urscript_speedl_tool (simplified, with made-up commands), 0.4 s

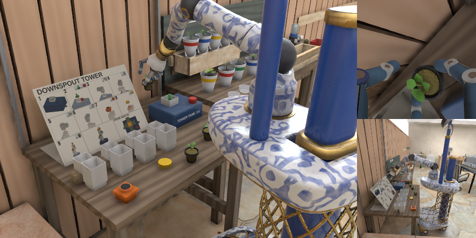R -153 541 1528, -52 79 32, 67 61 -42, 61, tips 0 -38 147, 34 20 147, -34 19 147. Base. Camera 710, 0 45 90, 100 0 0

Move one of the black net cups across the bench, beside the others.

speedl(in_tool([0.072, 0.169, -0.172, -0.02, -0.10, -0.13]), a=5)
rq_move(173)
set_thumb([0.000, 0.000, 0.000])
set_index([0.000, 0.000, 0.000])
set_middle([0.003, -0.001, 0.001])
set_base([0.000, 0.000, 0.000])
